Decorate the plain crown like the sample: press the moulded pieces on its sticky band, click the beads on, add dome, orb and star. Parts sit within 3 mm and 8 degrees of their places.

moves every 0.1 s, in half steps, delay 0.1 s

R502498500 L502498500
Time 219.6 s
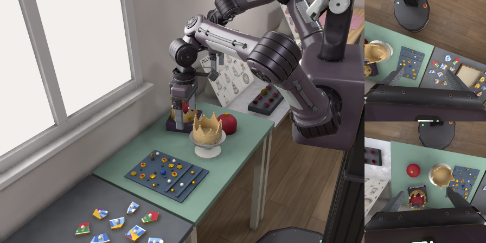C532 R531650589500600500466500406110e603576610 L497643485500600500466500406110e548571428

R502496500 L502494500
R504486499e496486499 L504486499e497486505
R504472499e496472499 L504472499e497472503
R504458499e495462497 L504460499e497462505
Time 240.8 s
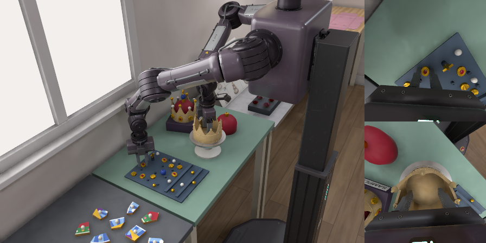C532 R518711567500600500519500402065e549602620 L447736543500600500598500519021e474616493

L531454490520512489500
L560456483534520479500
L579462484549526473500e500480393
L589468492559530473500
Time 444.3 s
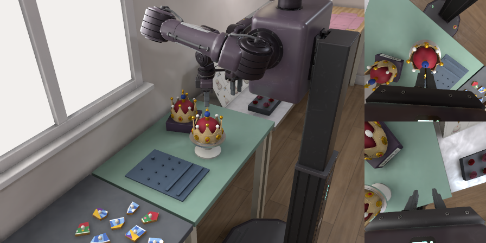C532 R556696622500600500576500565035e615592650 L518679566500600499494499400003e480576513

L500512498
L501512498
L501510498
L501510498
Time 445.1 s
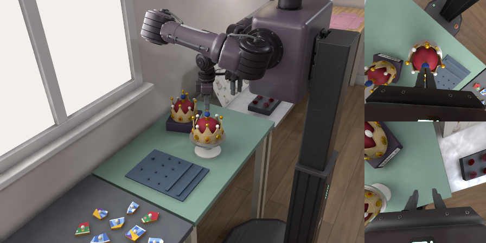C532 R556696622500600500576500565035e615592650 L518683567499600500495500400003e479578514

L499508496
L501510498
L501508498
hold
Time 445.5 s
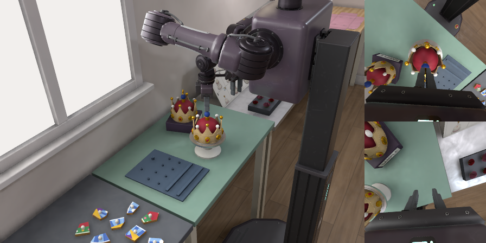C532 R556696622500600500576500565035e615592650 L518685567499600500495500400003e479579515

hold
hold
hold
L501500496500500500510
L501500496500500500508
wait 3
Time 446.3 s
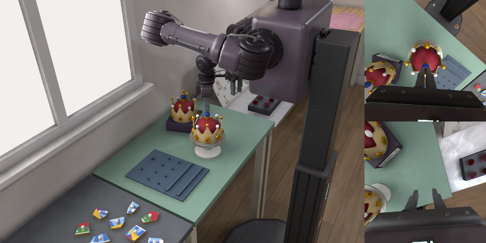C532 R556696622500600500576500565035e615592650 L518685566499600500495500400013e479579515

hold
hold
hold
hold
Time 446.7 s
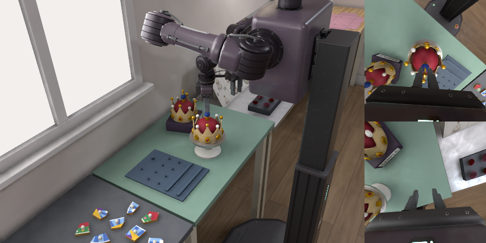C532 R556696622500600500576500565035e615592650 L518685566499600500495500400011e479579515

hold
L499470496500500500525e502478493
L498444492500498500500e502462483
L491438471500478500500
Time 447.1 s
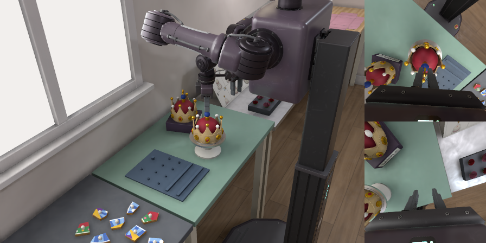C532 R556696623500600500576500565035e615592650 L517679566499600500496500400011e480575513

L485450448500456500500
L476476428500438500500
L473502416502428500500
L473520416502422500500
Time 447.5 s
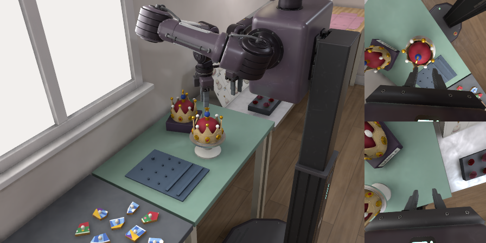C532 R556696622500600500576500565035e615592650 L513673554499600500532501405036e474574496

L474530422500420498500
L478534427498420499500e489528431
L478538429498420500500e493528432
L478542429500420502500e498532428
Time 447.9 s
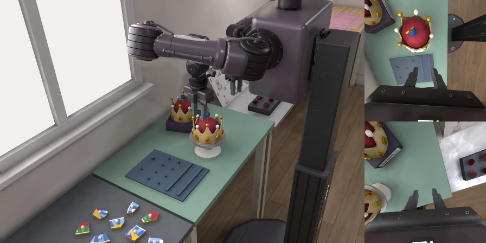C532 R556696622500600500576500565035e615592650 L508679538500600500581500441036e472581479

L478546427500420500500
L478548429500426500500
L479548431500434500500
L481542443500448500500
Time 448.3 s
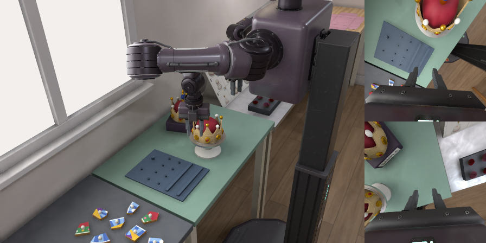C532 R556696622500600500576500565035e615592650 L502691520500600500600500502036e474589461

L487532458500464500500e517534444
L494518475500482500500
hold
hold
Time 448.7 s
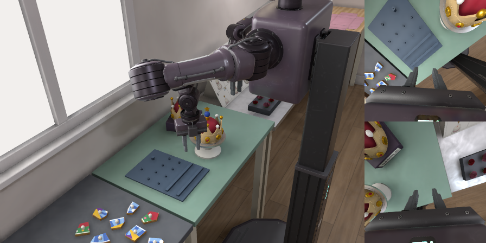C532 R556696622500600500576500565035e615591650 L500696514501600500598499519036e476593453

hold
hold
L502498500
L502498501
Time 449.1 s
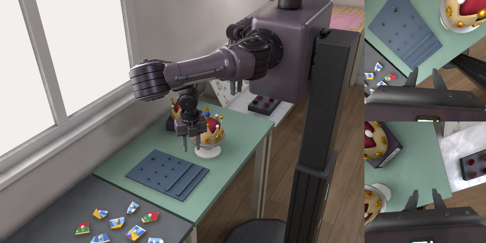C532 R556696622500600500576500565035e615592650 L500696515500600500598500518036e476593453

hold
hold
hold
hold
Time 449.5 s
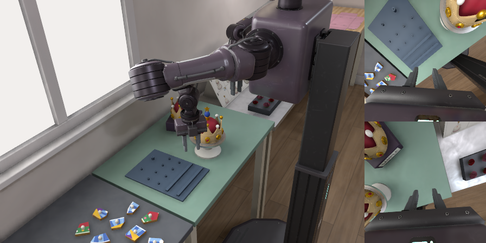C532 R556696622500600500576500565035e615592650 L500696515500600500598500518036e476593453

hold
hold
hold
hold
